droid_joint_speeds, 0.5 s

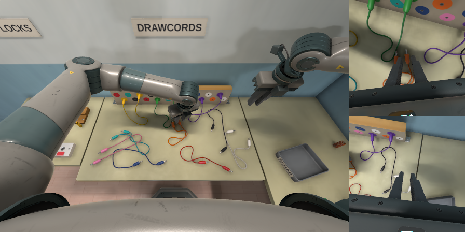R joints 109 65 -115 131 -100 75 -113, 502 -334 207, 21 0 -98, 0 -100 0, 20. L joints 76 10 -101 106 -117 87 -57, 519 -29 40, 19 9 -98, 40 -92 0, 26. Torso joints 796. Base. Head 0 56. Camera 127 -3 663, 56 0 -83, 0 -100 0

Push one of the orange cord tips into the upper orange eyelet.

[0.00, 0.00, 0.00, 0.00, 0.00, 0.00, 0.00, 0.84, -0.06, -0.01, -0.05, -0.06, -0.07, -0.05, -0.01, 0.80, 0.000, 0.000, 0.000, 0.000, 0.00, 0.00]
